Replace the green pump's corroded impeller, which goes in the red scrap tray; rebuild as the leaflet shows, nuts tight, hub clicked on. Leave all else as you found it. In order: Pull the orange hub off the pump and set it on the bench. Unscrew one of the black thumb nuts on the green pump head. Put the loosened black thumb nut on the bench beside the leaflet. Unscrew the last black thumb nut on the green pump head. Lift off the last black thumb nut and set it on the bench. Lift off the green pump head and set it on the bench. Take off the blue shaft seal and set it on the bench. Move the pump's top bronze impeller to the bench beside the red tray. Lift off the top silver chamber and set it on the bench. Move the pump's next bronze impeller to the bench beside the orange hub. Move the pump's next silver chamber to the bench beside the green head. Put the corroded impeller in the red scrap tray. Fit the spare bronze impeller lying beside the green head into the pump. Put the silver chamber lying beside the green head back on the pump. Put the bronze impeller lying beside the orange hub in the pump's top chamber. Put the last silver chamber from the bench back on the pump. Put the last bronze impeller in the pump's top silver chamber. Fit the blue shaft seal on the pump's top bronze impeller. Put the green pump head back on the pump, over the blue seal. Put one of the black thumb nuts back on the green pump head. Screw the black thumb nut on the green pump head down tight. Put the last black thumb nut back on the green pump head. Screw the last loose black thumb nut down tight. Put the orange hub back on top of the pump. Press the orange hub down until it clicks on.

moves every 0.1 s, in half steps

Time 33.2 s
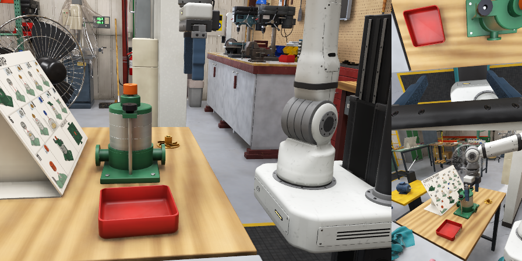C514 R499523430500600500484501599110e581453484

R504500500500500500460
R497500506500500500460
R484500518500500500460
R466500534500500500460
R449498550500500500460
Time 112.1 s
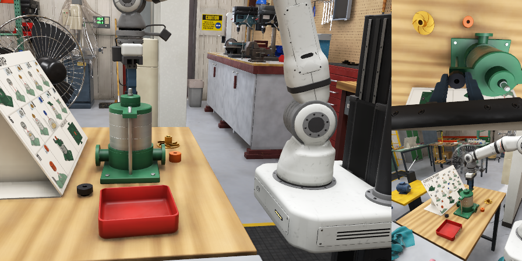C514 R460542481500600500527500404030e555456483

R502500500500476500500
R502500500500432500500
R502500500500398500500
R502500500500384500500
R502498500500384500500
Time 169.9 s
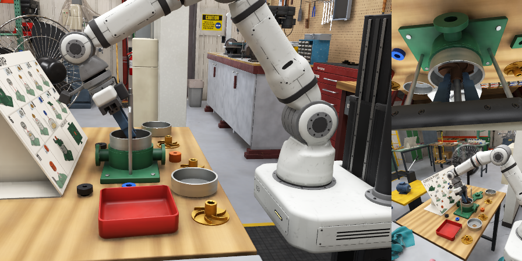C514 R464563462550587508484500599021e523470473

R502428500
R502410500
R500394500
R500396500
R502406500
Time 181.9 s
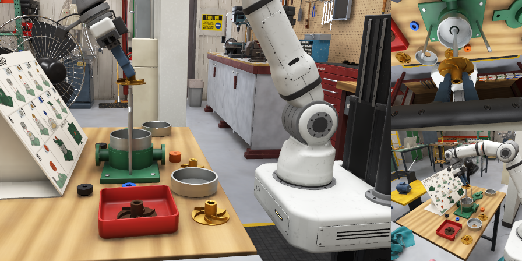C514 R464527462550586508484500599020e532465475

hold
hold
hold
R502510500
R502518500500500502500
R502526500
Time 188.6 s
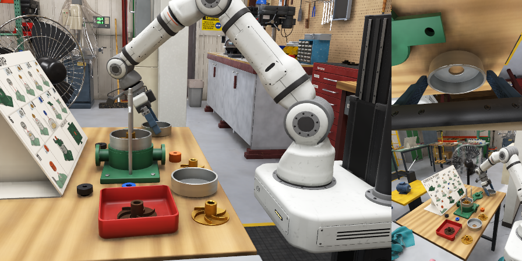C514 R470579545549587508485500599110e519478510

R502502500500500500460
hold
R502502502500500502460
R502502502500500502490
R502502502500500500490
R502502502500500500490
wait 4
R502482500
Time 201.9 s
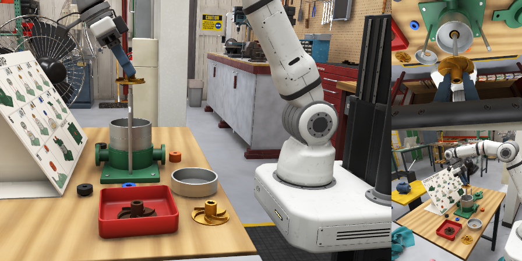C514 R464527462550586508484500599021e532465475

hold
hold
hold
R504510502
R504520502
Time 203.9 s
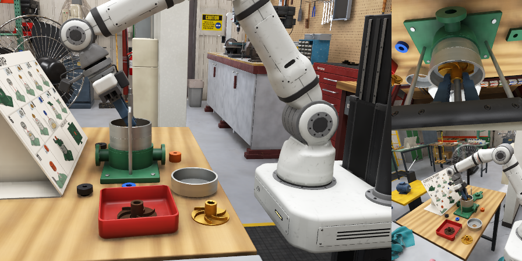C514 R464556462549587508484500599021e526469474

hold
R502504502500500500500
hold
hold
hold
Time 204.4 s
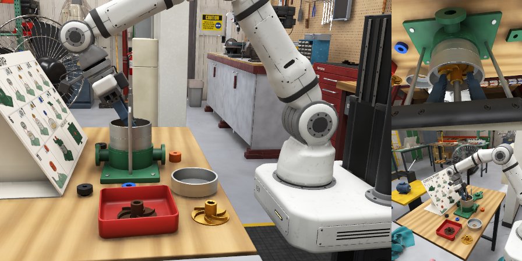C514 R464557462550586508484500599036e525469474

R504500500
R504496500
R504480500
R504456500
R502430500
R502410502
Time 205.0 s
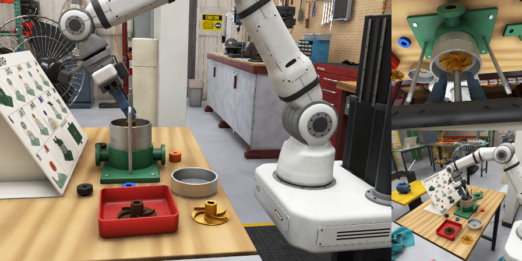C514 R464551462549587508484500599036e528467474

R504404502
R506406501
R510428497
R513454490500500500540
R530490478500500500540
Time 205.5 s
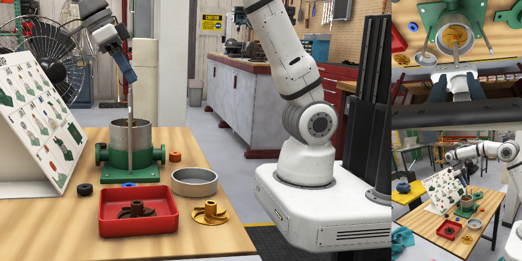C514 R465530462549587508484500599036e533464474

R546516466500500500540
R567536454500500500540
R578546445500500500540
R585550438500500500540
R585550436500500500537
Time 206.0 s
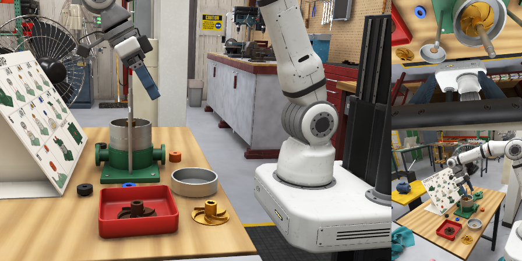C514 R481537450549587508484499599082e544460472

R581554438
R578560443
R571574449
R561584457
R544596467
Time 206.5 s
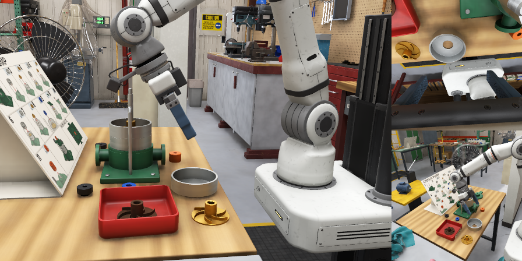C514 R499554436549587509484499599110e550458468

R531596476
R519582488
R509560495
R504532500
hold
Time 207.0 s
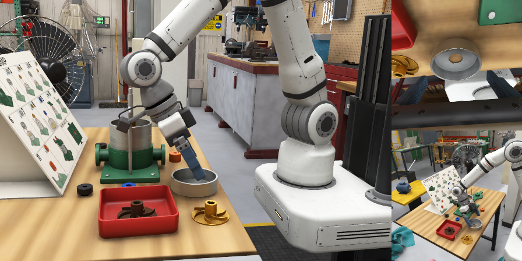C514 R503571433550586509484499599110e544461464

hold
hold
hold
R502516500
R502532500
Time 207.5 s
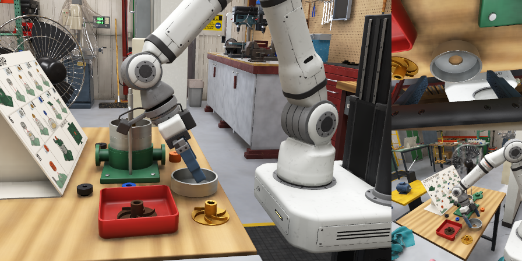C514 R503572433549587508484500599110e543461464

R502540500
R502534500498500500500
R502520502
hold
hold
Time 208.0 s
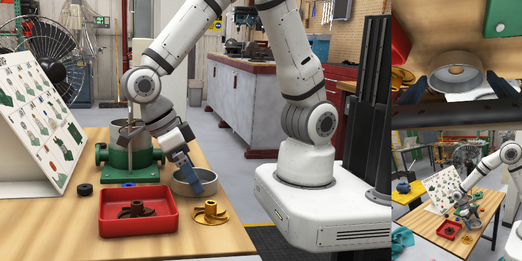C514 R503579433549587508484500599110e540463462

R504500500500500500460
R502502500500500500460
R502502500500500500460
R502502500500500500460
R502502500500500500490
R502502500500500500490
R502502500500500500490
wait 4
R502480502
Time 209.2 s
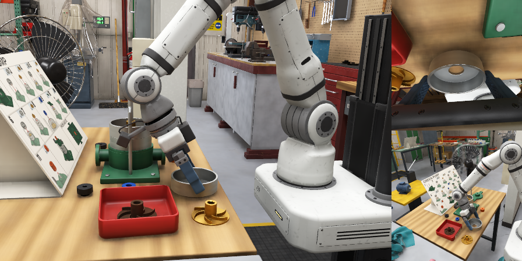C514 R503579433550587508484500599100e540463462

R502456502
R500422502
R496398504
R489386509
R482388516
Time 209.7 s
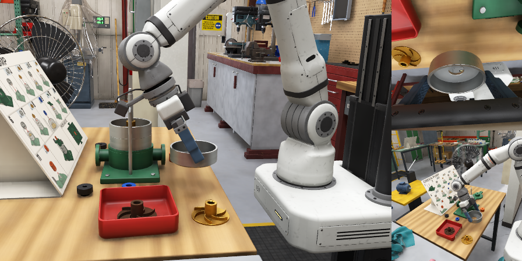C514 R502560434549587508484500599100e549459467

R472392521
R461398529
R450404540
R441414547
R432426554
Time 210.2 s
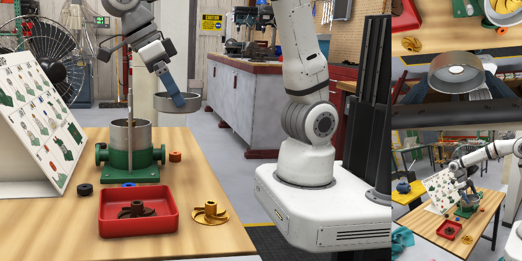C514 R490535442550587507484501599100e551458472

R424436559
R417448564
R415458566
R425474561
R438490552
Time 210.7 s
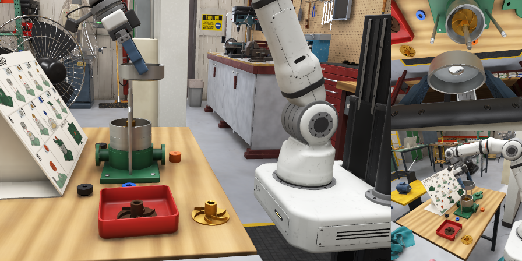C514 R471523456550587507484501599100e538462474

R462514533
R480530516
R495524505
R500510502
hold
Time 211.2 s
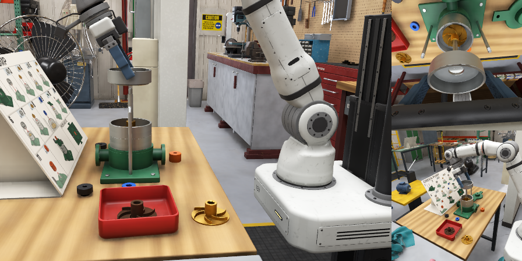C514 R463527462550587508484501599100e532465475

hold
hold
R504506500
R506514501
R506520501
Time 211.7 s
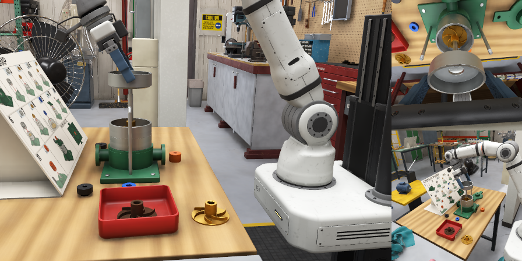C514 R464529462550586508484501599100e532465475

R504524502
R502534500
R502546500
R502558500
R504566500
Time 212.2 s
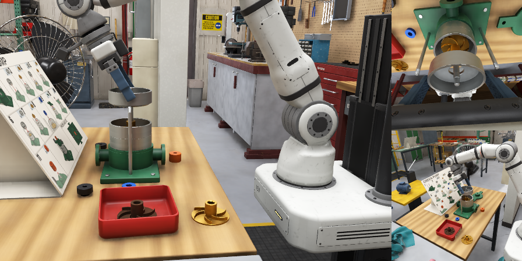C514 R464540462549587508484501599100e530466474

R504562500
R504550500
R502534500
R502524500
hold
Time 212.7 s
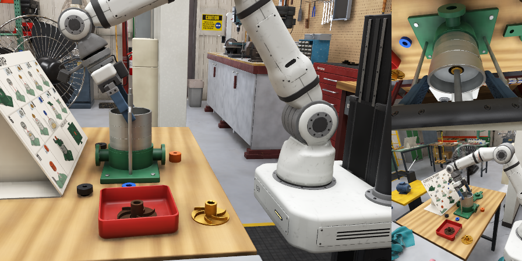C514 R464551462550586508484501599100e527468474

R504502502
hold
hold
R504504502500500502510
R504504502500500502508
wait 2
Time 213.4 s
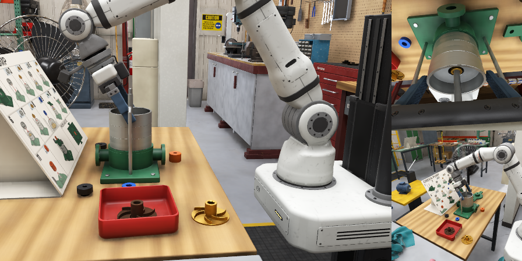C514 R464551462549587508484500599108e527468474

R504490500
R502468500
R502440500
R502416500
R506406499
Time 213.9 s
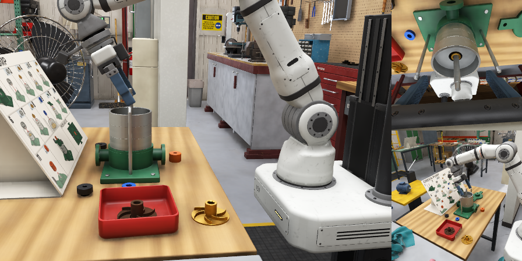C514 R464541462549587508484500599108e530466474

R506408497
R513432488500500498460
R522466477502500498460
R538504459502500500460
R549532440500500500460
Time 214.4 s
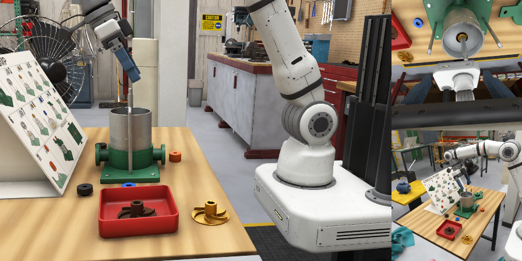C514 R467527457549587508484500599096e535464473

R560548427500500500460
R563556422500500500460
R565558420500500500460
R567558420498500500467
R565558418
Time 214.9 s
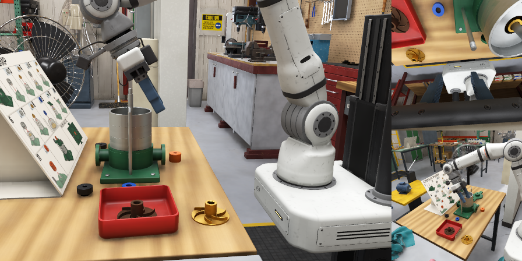C514 R483541438549587509484499599051e542461468

R565558418
R565558420
R567558420
R567556420
R565556420
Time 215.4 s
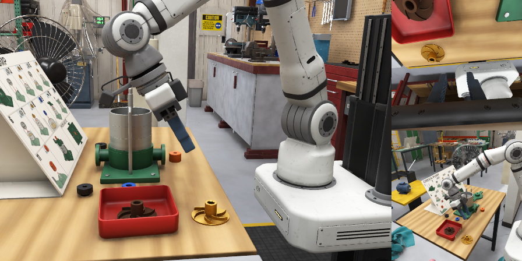C514 R500556416549587509484500599036e545461460

R561560422
R556562429
R546562446
R529556468
R513542486
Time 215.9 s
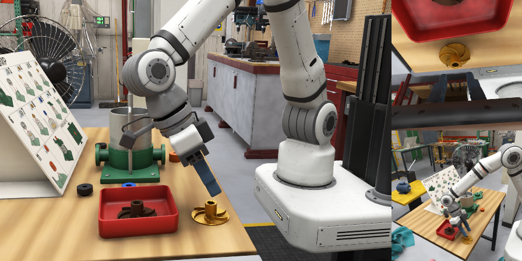C514 R511571403549587509484500599036e544465451

hold
hold
R502500502
hold
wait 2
R502514500
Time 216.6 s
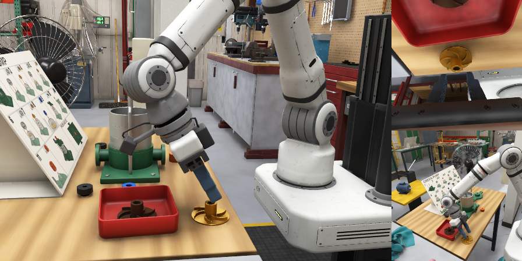C514 R511572403549587508484500599036e543465450

R502528500
R502534502
R502530502
R502518502
hold
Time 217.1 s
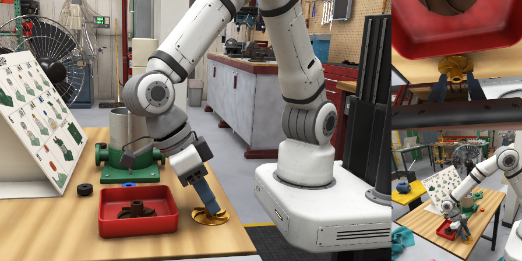C514 R511579403550587508484500599036e540467448

hold
R504502500500500500464
hold
hold
hold
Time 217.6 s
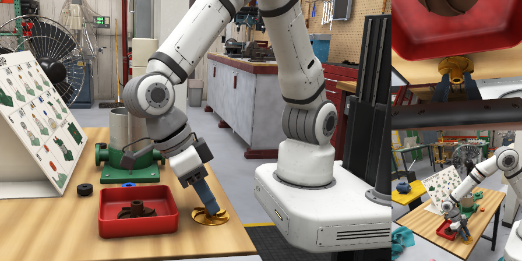C514 R511579403550586508484500599023e540467448

hold
hold
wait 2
R502482500
R500460502
R493430513
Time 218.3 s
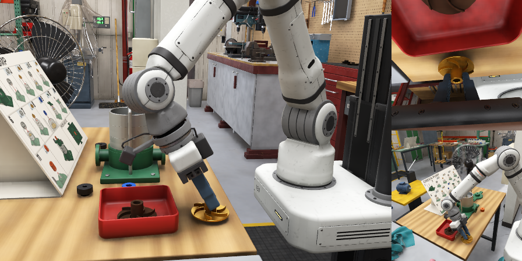C514 R511575403550586508484500599021e542466449

R483416526
R467414546
R455424562
R448434573
R445438577
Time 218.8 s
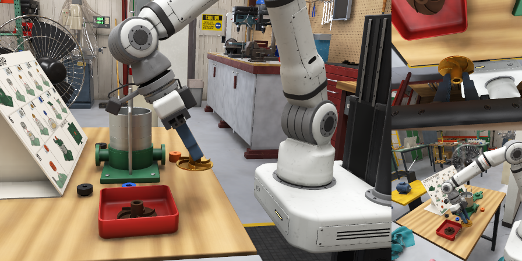C514 R502556414550587508484500599021e546461459

R445438577
R443438577
R443438577
R443440577
R445438577
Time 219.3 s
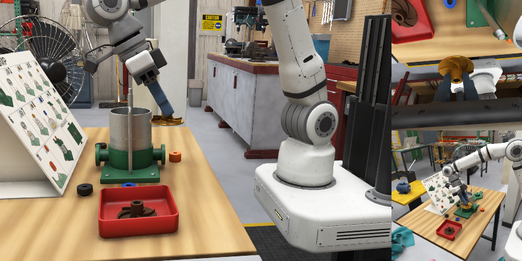C514 R486540433549587508484500599021e544460467

R444438575
R444438575
R444440575
R446442575
R450450570
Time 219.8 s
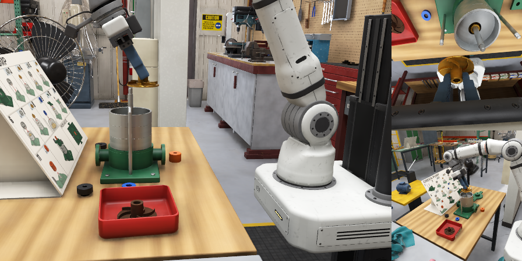C514 R473526450549587508484500599021e538462472

R458474557
R471500544
R483526526
R493538513
R500530504
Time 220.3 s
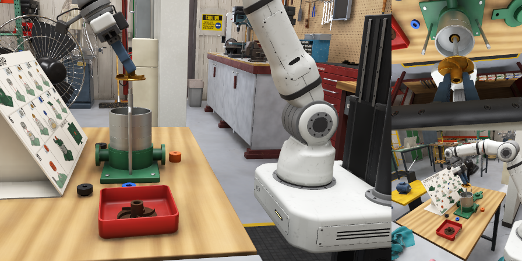C514 R464525462550586508484500599021e532465475

hold
hold
hold
hold
R504510500
R504520500
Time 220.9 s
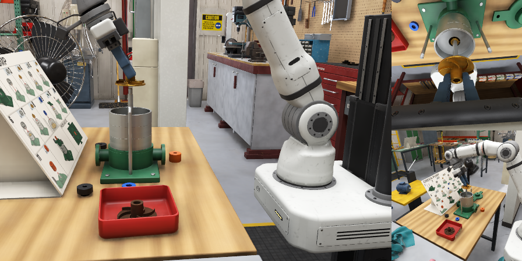C514 R464528462549587508484500599021e532465475

R502528502
R502534502
R504550502
R504564500
R502572500
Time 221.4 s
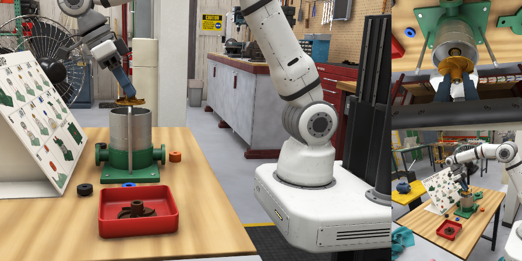C514 R464540462550586508484500599021e530466474

R502568500
R502552500
R504532500
R504516500
hold
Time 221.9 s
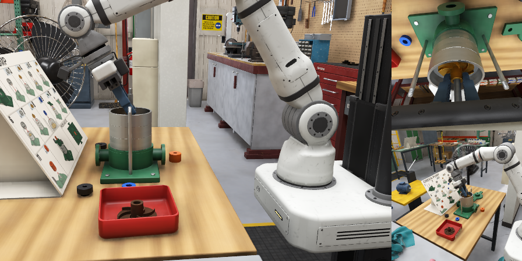C514 R464549462550586508484500599021e528467474

hold
R502504500500500500515
hold
hold
R504502502
hold
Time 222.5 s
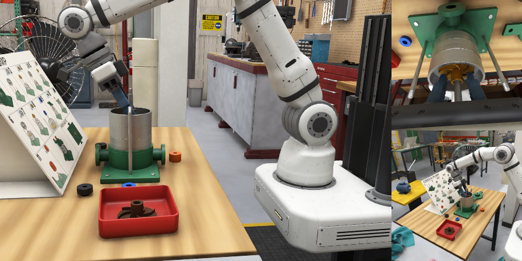C514 R464550462550586508484500599036e527468474

hold
R502488500
R502466500
R504436500
R504410502
